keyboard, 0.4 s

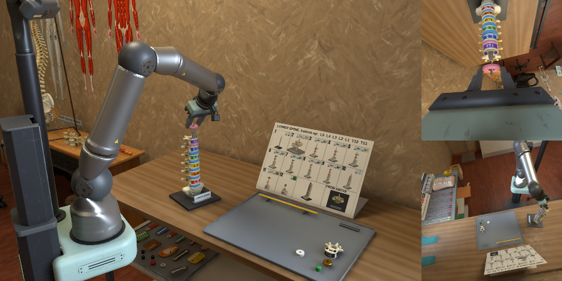R -70 431 1422, -36 79 50, -81 0 -58, 39. Base. Camera 754, 0 33 94, 100 1 0

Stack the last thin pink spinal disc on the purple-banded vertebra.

> f36 x8
